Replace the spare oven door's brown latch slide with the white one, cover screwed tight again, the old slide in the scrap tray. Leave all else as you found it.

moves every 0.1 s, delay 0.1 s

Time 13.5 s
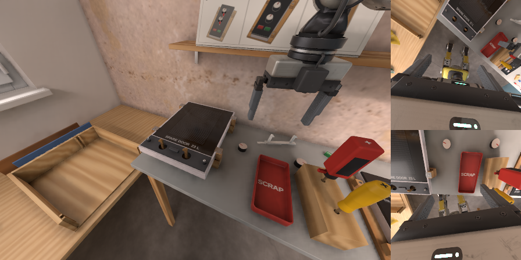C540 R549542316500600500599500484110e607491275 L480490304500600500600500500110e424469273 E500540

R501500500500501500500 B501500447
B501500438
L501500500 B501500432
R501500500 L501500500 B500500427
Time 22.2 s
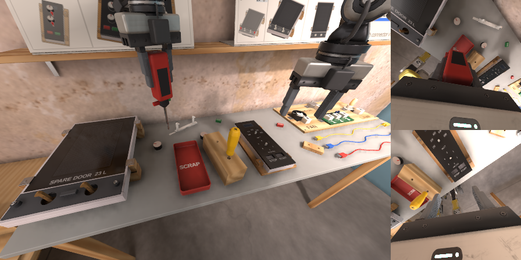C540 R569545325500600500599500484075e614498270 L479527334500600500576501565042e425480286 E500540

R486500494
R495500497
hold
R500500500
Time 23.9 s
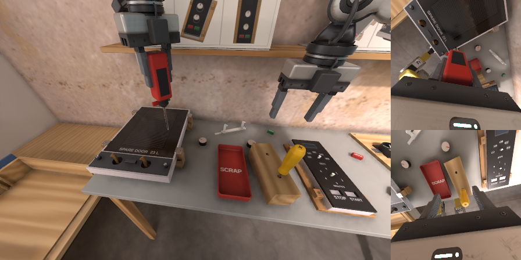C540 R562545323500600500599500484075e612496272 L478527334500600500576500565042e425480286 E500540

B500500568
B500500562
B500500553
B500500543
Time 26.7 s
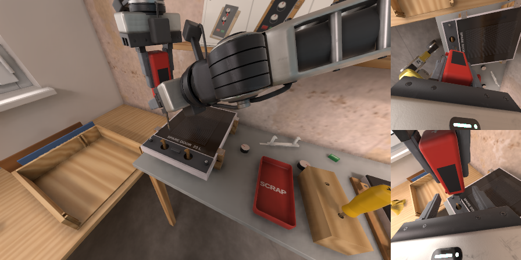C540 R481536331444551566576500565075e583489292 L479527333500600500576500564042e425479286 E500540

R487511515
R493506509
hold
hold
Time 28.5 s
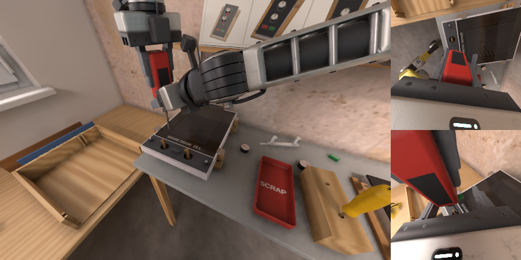C540 R480540339444550566576500565075e580494296 L479527333500600500576500564042e425479286 E500540

R508486477
R517482472499501500497
R528485472493503499497
R538492475486505498497
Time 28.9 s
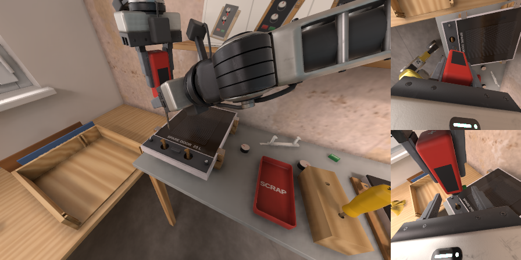C540 R485534328444551566577501564072e584490292 L479527333500600500576500564042e425479286 E500540

R546501483479509497500
R552510490472512497496e534502475 L502499499
R554514493469513497500e532510479 L510500494
R554514492468512497495e529516484 L522501487
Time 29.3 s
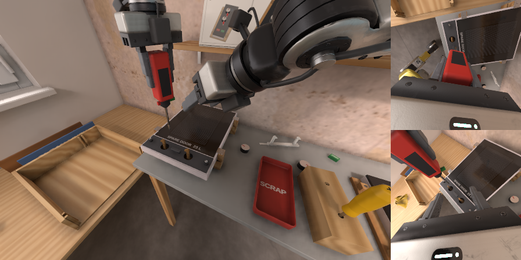C540 R505536322455573552585517549065e599488280 L480527333500600500576500565042e425479286 E500540

R554514491467512497500e525518487 L536501478501500501500
R554514491467513497496 L547502472
R553513490468513496500 L551504469
R553512490468513496496 L547505471501500500500
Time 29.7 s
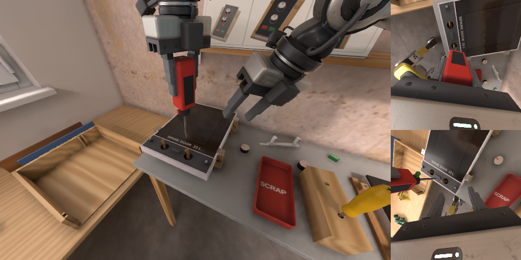C540 R528542318466592520593530521056e610496274 L496528323499600501576500565042e433477286 E500540

R552511491468512496500 L532511479e523496498
R549510491470512497500e508511495 L517516489500500500500e512499500
R539507493476510497500e505507497 L506512497
R528504495483507498500e502505500 L501504499
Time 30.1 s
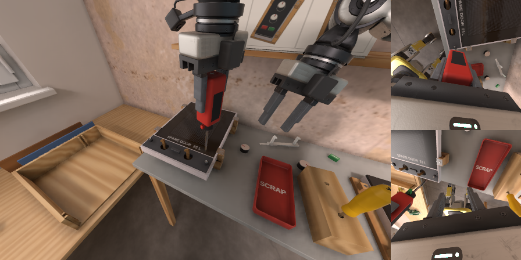C540 R549546314470594484595529491052e615502271 L508534316499600502576500565042e443475286 E500540

R515503497491503498500
R505501499497501499497
R500500500499500499497
hold
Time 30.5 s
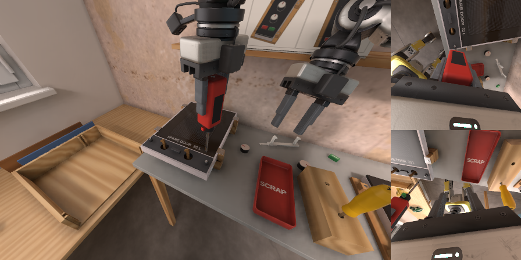C540 R555547313471592474595526483049e616503271 L509534315499600502576500565042e443475286 E500540

R500500500500500500500
L500499500
hold
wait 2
L500505499
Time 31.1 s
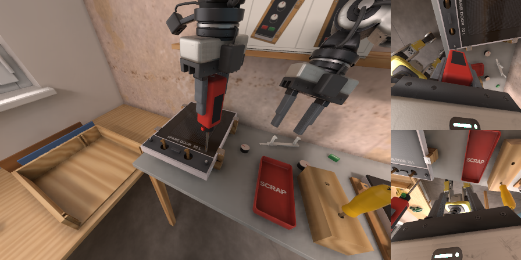C540 R555546313471592474595525483049e616503271 L509534315499600502576500565042e443475286 E500540

L500511497
L500514497499500499500
L500512497
L500506498
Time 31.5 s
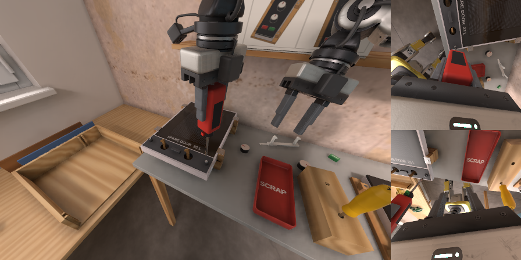C540 R555546313471592474595525483049e616503271 L509537315499600501576500565042e442476287 E500540

hold
hold
L500500500
L501502500
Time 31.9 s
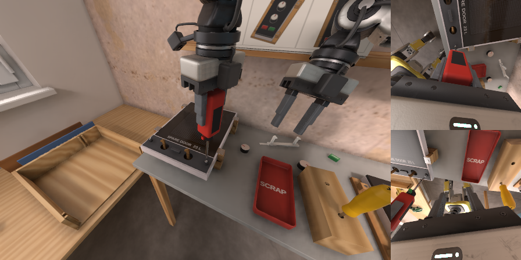C540 R555546313471592474595525483049e616503271 L509540314500600501576500565042e442477287 E500540

L501505499
L501506499
L500506500
L500506500
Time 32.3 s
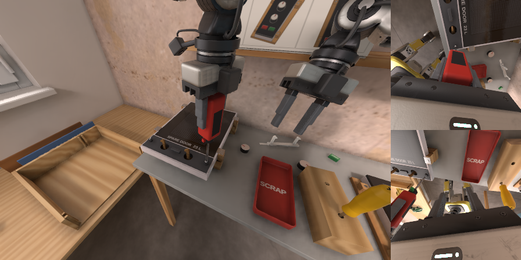C540 R555546313471592474595525483049e616503271 L509542314499600501576500565042e442477288 E500540

L500506500
L500507500
hold
hold
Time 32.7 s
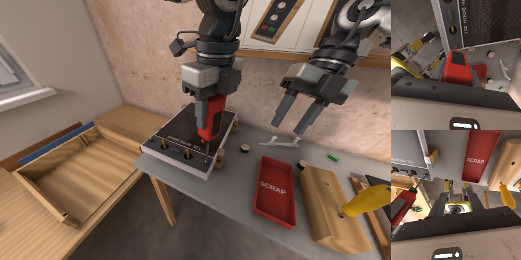C540 R555547313471592474595525483049e616503272 L509543314499600501576500565042e442478289 E500540

hold
L500508500
hold
hold
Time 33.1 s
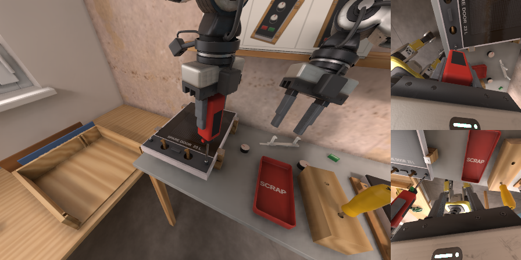C540 R555546313471592474595525483049e616503272 L509542314499600501576500565042e442478289 E500540

hold
L500508500
hold
hold
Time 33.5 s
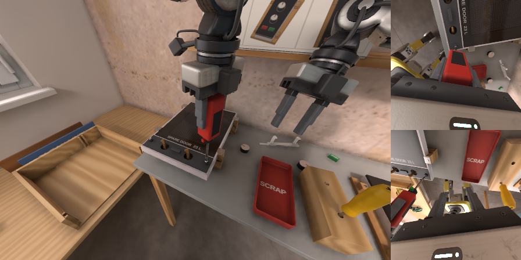C540 R555546313471592474595525483049e616503272 L509542314499600501576500565042e442477288 E500540

hold
L500508500
hold
hold
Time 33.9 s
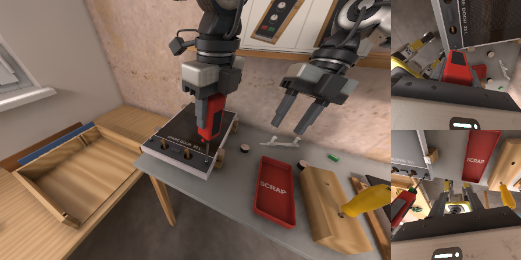C540 R555546313471592474595525483049e616503272 L509542314499600501576500565042e442477288 E500540

hold
hold
hold
hold
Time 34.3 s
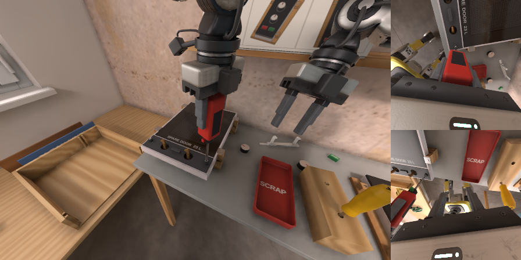C540 R555546313471592474595525483049e616503272 L509542314499600501576500565042e442477288 E500540

hold
hold
hold
hold
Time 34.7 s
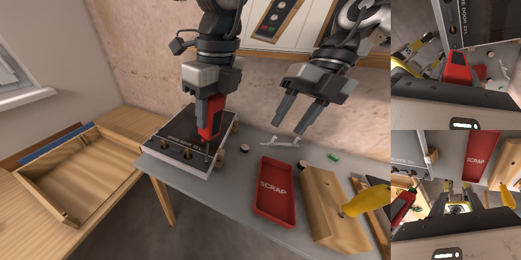C540 R555546313471592474595525483049e616503272 L509542314500600501576500565042e442477288 E500540

hold
hold
hold
L500508501
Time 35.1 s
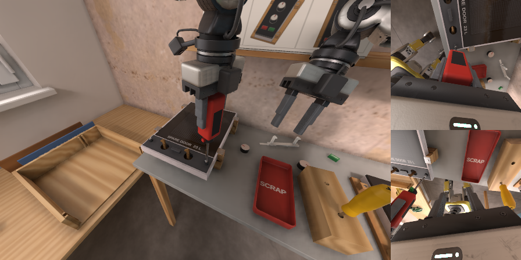C540 R555546313471592474595525483049e616503272 L509542314500600501576500565042e442477288 E500540

hold
hold
hold
hold
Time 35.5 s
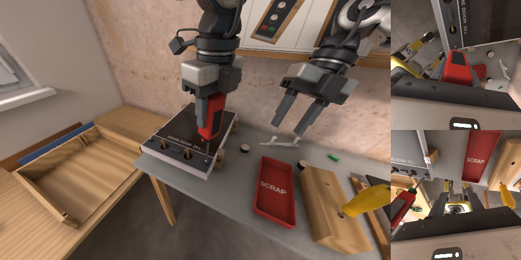C540 R555546313471592474595525483049e616503272 L509542314500600501576500565042e442477288 E500540

hold
hold
hold
hold
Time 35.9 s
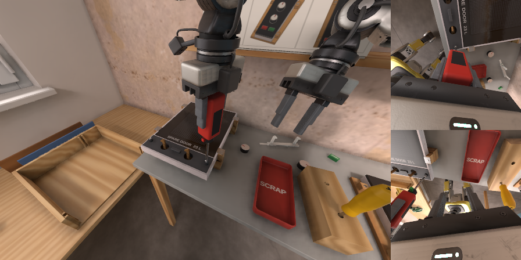C540 R555546313471592474595525483049e616503272 L509542314500600501576500565042e442477288 E500540

hold
L500501500
L500492500
L500481499
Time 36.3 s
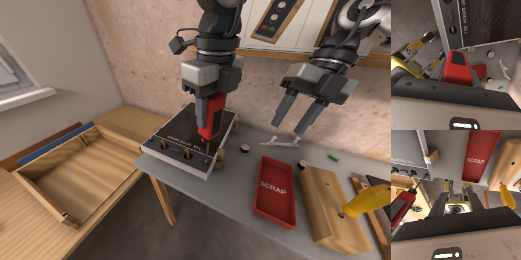C540 R555546313471592474595525483049e616503271 L509542314499600501576500565042e442477288 E500540

L498473500
L487474506
L474479514
L460487521e472501497
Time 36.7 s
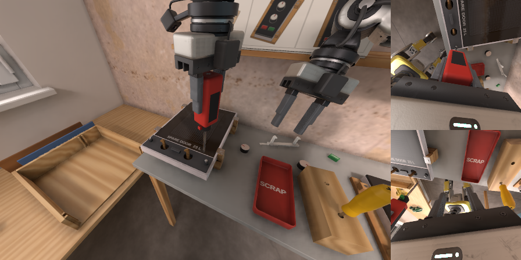C540 R555546313471592474595526483049e616503271 L505532316500600501576500564042e440476286 E500540

R500501500 L451495525e466504497
L447499526e465508498
L446500526e467510498
L447500526e470511497
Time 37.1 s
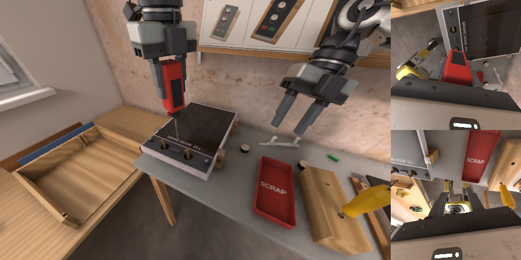C540 R555547313471592474595525483049e616503271 L484530326500600501576500564042e426478285 E500540

L448501526e474512498
L453508524e478513499
L462516520e481513500
L477521512e487511502
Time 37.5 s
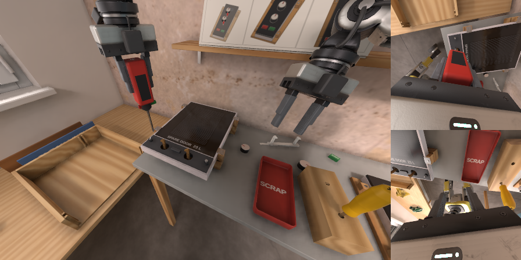C540 R555546313471592474595525483049e616503271 L463532337500600500576500565042e414483284 E500540

R500500500 L491521505e492508502
L498513500
hold
hold
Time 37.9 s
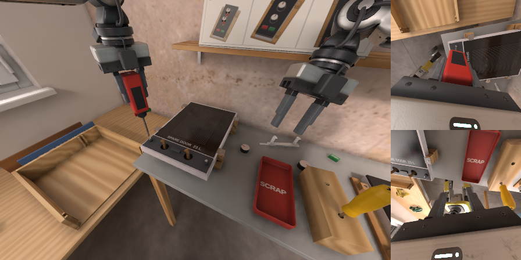C540 R555547313471592474595525483049e616503271 L458540339500600501576500564042e410487285 E500540

hold
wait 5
L501501500
L501503501
L501505501
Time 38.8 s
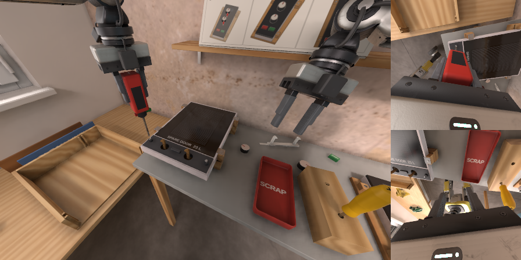C540 R555547313471592474595525483049e616503271 L459540339500600501576500565042e410487285 E500540

L500506500
L500506500
L500506500
L500505500
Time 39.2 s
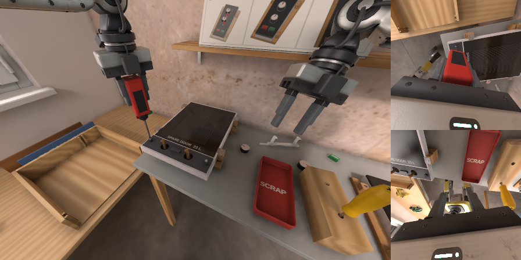C540 R555547313471592474595525483049e616503271 L459542339500600501576500564042e410488286 E500540

hold
hold
L500505500
L500506500
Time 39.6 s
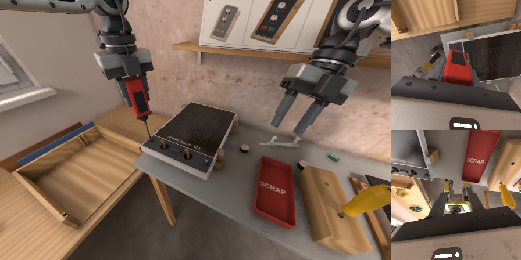C540 R555547313471592474595525483049e616503272 L459543339499600501576500564042e410488286 E500540

L500508500
L500509500
hold
hold
